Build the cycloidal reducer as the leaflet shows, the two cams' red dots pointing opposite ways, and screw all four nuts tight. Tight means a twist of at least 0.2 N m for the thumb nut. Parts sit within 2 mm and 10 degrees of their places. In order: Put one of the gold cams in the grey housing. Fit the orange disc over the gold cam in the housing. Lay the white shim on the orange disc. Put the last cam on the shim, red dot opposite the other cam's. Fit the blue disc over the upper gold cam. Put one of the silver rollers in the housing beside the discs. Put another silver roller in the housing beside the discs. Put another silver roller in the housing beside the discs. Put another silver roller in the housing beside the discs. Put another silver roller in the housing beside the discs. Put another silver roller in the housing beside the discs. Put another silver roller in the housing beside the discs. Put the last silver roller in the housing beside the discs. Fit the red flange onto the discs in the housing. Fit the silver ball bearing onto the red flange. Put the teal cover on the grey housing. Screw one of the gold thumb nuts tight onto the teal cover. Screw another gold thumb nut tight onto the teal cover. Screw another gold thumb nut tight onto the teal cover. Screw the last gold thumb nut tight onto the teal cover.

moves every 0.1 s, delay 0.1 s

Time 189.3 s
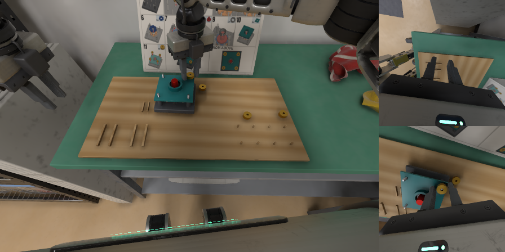C556 R500581349499600500590500544031e563521313 L422569311500600500513500599027e377518254 E494556

hold
R500500500500500500500
R500500500500508499500
R500500500500530499500
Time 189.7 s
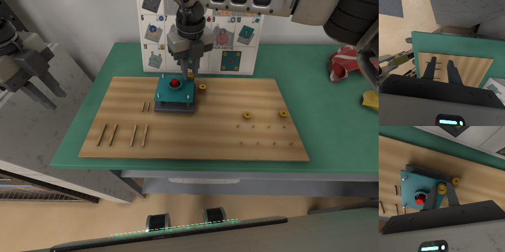C556 R500581349500600500590500544023e563521313 L422569311500600500513500599027e377518254 E494556

R500500500500549500500
R500500500500556500500
R500500500500557500500e498494500
R500500500500557500500
